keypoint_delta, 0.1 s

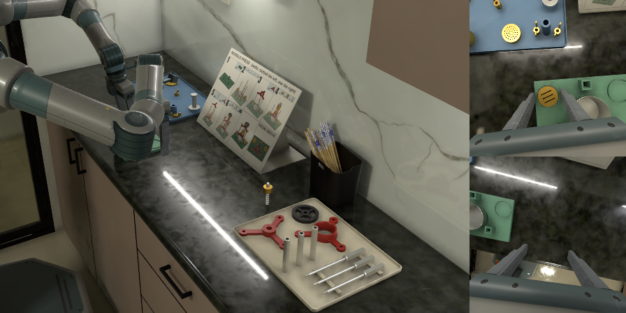R -234 1004 1717, 0 100 0, 60 0 -80, 105. L -371 1108 2078, 14 98 11, 61 0 -79, 66. Base. Camera 1140, 1 52 85, 100 -1 0

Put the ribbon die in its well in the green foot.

R500500500 L500497500500500501500500501 B500500500
